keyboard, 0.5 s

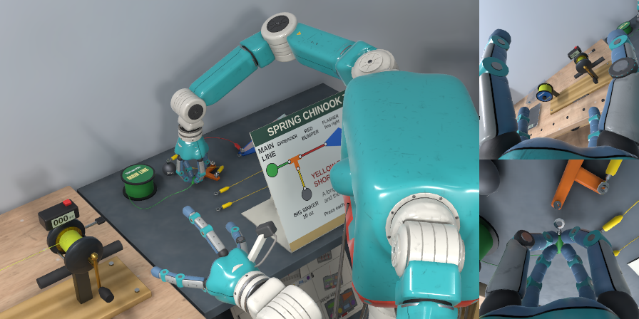R -149 1212 1663, 0 100 0, 60 0 -80, 10, tips 0 -11 122, 13 0 122, 0 12 122, -12 0 122. L -89 827 941, -64 7 76, 76 -5 64, 126, tips 0 73 123, 73 0 123, 0 -73 123, -73 0 123. Base. Camera 1258, -1 57 82, 100 3 0

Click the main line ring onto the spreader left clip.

R> a2 f3 w6 x10
